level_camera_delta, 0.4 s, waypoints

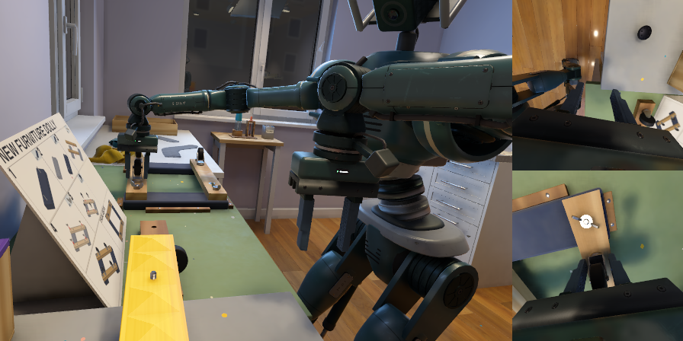R -331 295 1027, 0 100 0, -96 0 -30, 39. L 117 199 456, 0 100 0, -99 0 -16, 49. Base. Camera 370, 3 23 97, 99 -11 0

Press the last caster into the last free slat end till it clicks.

R500501501500500500507 L500501500 B500500500
